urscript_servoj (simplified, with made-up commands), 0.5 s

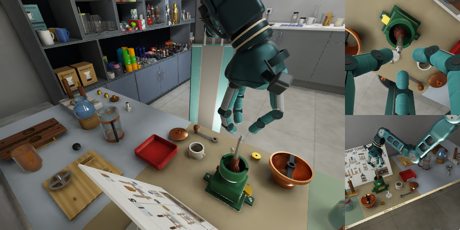R joints 4 29 80 37 -88 116, 584 31 234, 8 1 -100, -43 -90 -4, 30, tips 0 -23 152, 20 12 152, -20 12 152. Torso joints 836. Base. Camera 873 -66 447, -81 -15 -56, -16 99 -3
servoj([0.0741, 0.5073, 1.3952, 0.6519, -1.5300, 2.0219])
rq_move(203)
set_thumb([0.000, -0.023, 0.152])
set_index([0.020, 0.012, 0.152])
set_middle([-0.020, 0.012, 0.152])
set_torso([0.836])
set_base([0.000, 0.000, 0.0000])

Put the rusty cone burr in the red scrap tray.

servoj([0.0564, 0.5915, 0.9268, 0.6687, -1.2781, 1.8455])
set_index([0.021, 0.012, 0.152])
set_middle([-0.021, 0.012, 0.152])
set_base([0.000, 0.000, -0.0003])
